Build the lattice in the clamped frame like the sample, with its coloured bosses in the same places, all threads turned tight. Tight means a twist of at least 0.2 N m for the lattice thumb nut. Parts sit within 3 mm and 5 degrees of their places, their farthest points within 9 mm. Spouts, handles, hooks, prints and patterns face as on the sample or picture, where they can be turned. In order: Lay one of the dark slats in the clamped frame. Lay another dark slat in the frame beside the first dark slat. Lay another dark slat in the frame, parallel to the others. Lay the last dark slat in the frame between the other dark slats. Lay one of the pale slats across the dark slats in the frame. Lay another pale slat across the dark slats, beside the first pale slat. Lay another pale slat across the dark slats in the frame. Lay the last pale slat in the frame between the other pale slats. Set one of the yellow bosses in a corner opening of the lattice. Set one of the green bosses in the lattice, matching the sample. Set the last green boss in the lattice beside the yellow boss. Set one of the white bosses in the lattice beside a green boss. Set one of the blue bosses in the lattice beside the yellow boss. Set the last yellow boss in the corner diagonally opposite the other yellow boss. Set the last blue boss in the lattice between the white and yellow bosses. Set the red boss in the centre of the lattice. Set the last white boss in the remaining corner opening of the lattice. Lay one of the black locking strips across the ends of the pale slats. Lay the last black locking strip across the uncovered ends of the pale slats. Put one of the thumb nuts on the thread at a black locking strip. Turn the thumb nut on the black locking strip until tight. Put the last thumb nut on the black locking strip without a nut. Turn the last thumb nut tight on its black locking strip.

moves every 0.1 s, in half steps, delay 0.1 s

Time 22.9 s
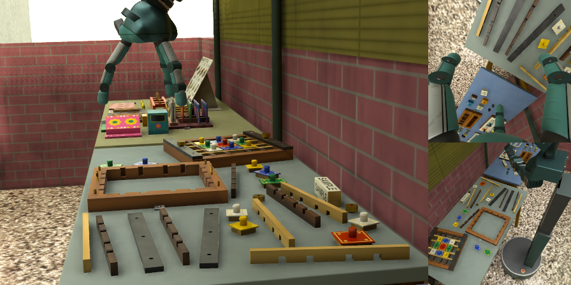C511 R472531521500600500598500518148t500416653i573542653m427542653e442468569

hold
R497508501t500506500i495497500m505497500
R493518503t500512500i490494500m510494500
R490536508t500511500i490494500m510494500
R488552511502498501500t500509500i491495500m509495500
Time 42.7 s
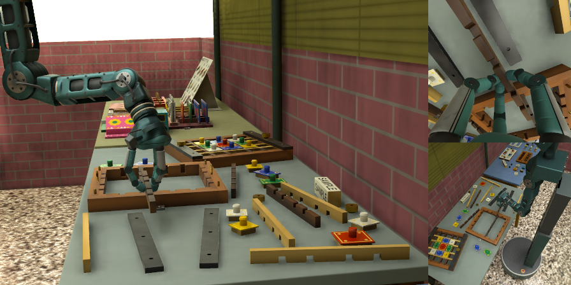C511 R460592602501600500435501576006t500494652i518511652m494504652e383531626

R462498597502502501500
R462500597
R461500599502502501500
R461498599
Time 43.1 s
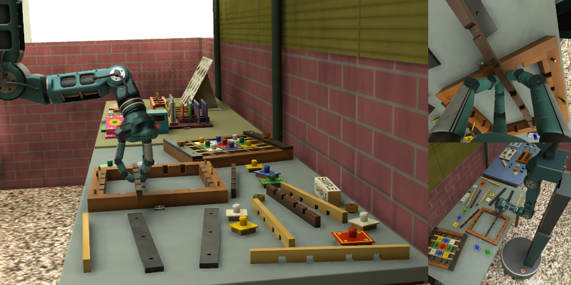C511 R451591623501600499437501577006t500494652i518511652m494504652e375531625

R461498599502502501500
R461500599502504501500
R464502594
R469504583
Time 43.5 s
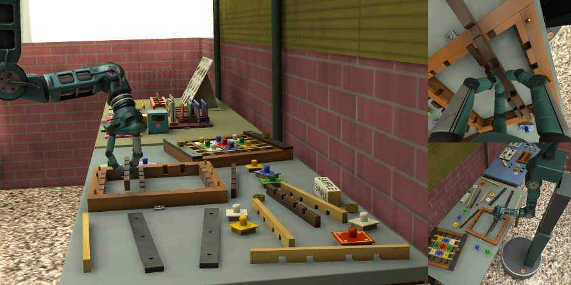C511 R443591644501600499438502579006t500494652i518511652m494504652e376531622

R474506564503502502500
R483508547
R490508529
R494506513
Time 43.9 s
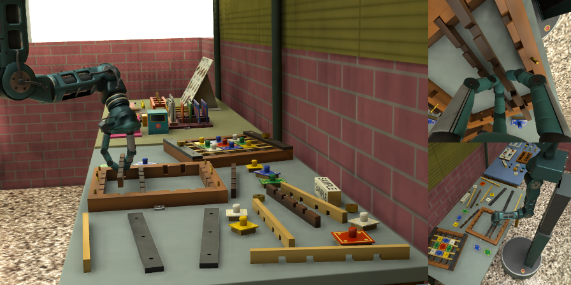C511 R438593655501600500439501579006t500494652i518511652m494504652e379531624

hold
hold
hold
R504502498496498502500
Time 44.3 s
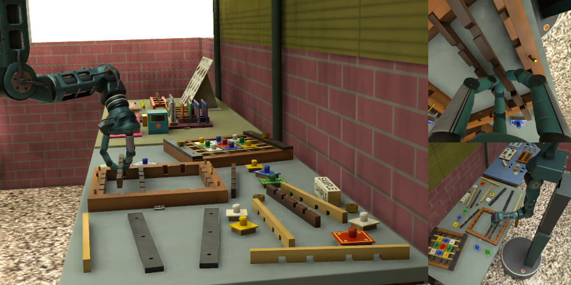C511 R438593655501600500439500579006t500494652i518511652m494504652e379531624

R507504497491496506500
R506506499492496504500
R503506499496498502500
R500506500
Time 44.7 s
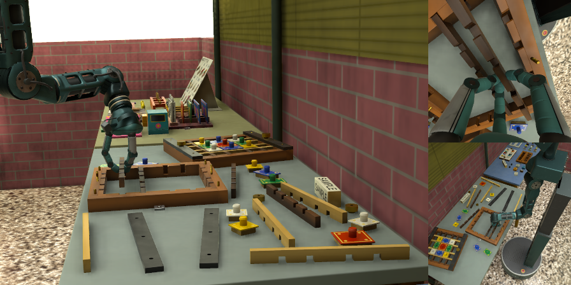C511 R439594654498600496437502578006t500494652i518511652m494504652e381531626

R500506500
R500508500
R501510503
R499508504
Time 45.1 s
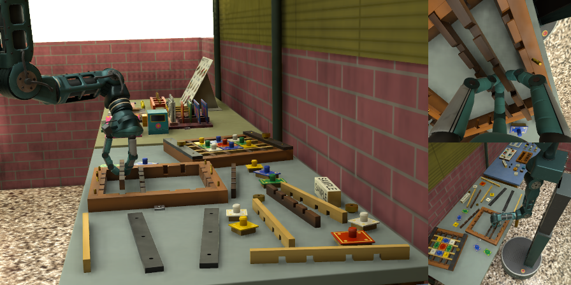C511 R439596655498600496437502578006t500494652i518511652m494504652e382531626

R500506507
R498508506
R499510502503500499500
R499510502504500501500
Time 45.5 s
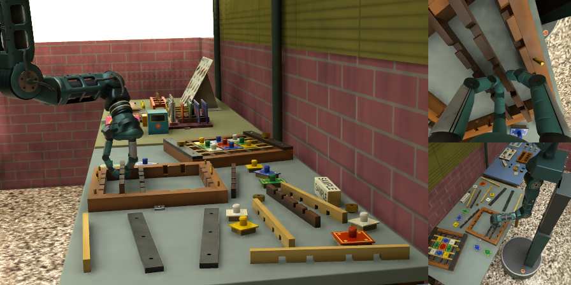C511 R439598655498600496437502578006t500494652i518511652m494503651e382531626

R500510500504500501500
R500508500504500501500
R501508498504500501500
R501510498504500501500
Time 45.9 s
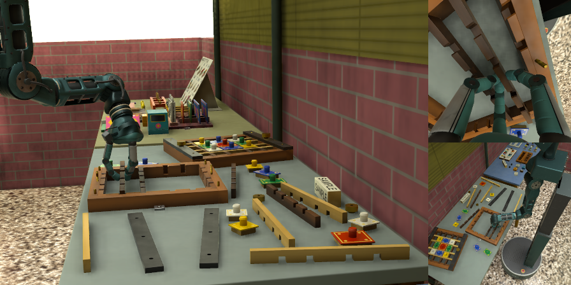C511 R439600655497600500437499578006t500494652i518511652m494503651e381531626

R500510500
R500510500
R500510500
R500510500
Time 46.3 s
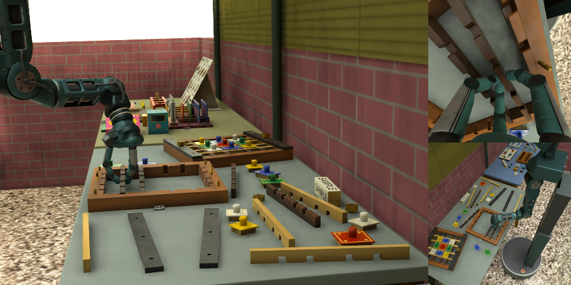C511 R439602655497600501437498578006t500494652i518511652m494503651e381531626

R500508500
R500506500
Rt500514492
hold
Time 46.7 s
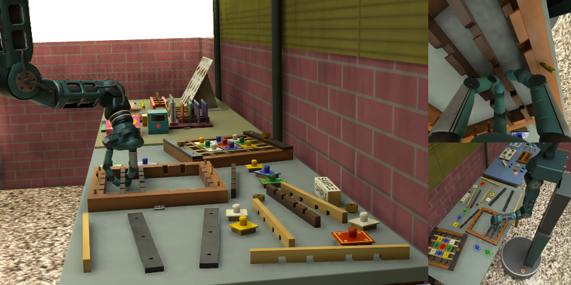C511 R439603655497600501437498578006t500494652i518511652m494503651e381531626

hold
Rt500509495i489493495m511494493
Rt500502499i498499499m502499499
Rt500499500i501500500m499500500
Rt500498500i501501500m499501500
Rt500498500i501501500m499501500
Rt500498500i501501500m498501500
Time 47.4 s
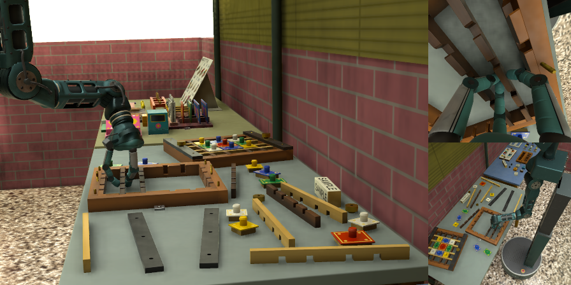C511 R439604655497600501437498578012t500491652i521512652m492505652e381531626

Rt500489500i506504500m492505500
Rt500485500i509505500m489506500
Rt500488500i507504500m490506500
Ri502501500
R500496500i498499500
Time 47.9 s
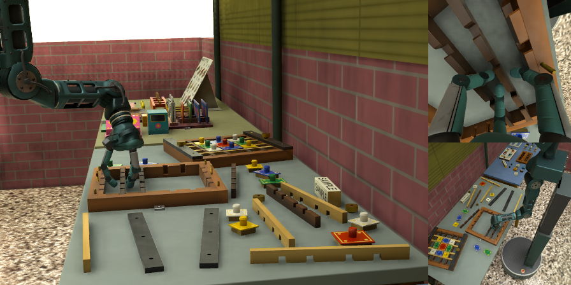C511 R439604655497600501437498578034t500477652i528516652m482511652e381531626

R498482499i497498500
R502468497i496498500
R512460493i496498500
R530462487500498500500t500497500i499499500m497502500
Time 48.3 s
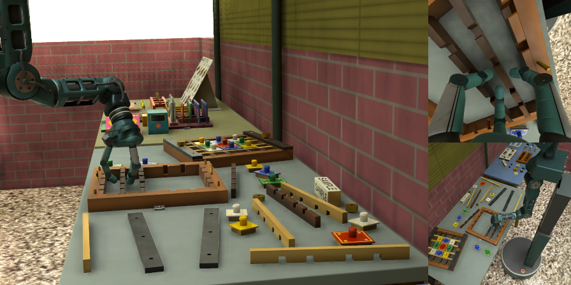C511 R439599655497600501437498578034t500477652i525514652m480512652e381531625

R556474477500496500500i499499500
R578486470499496497500
R591494464498496499500
R596496463498494499500
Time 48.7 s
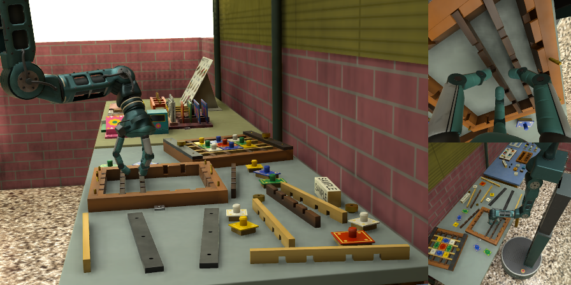C511 R453594649498600501435498576037t500474652i524514652m477513652e388531629

R599496460499494497500
R599498460498494496500
R596498461498494496500
R592498463499494497500
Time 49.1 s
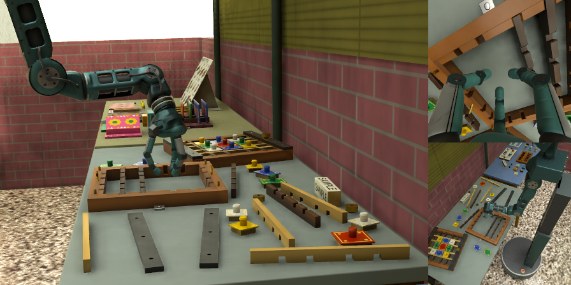C511 R474593641498600500432499573037t500474652i523513652m477513652e403528633

R582500468
R565500474499496497500
R547498481
R529498488
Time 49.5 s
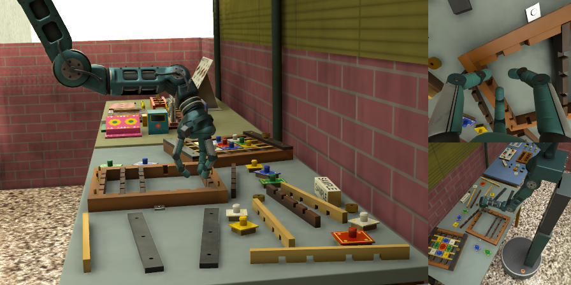C511 R491593634499600500429499571037t500474652i523513652m477513652e416523633

R512500496
hold
hold
R498500499500498500500
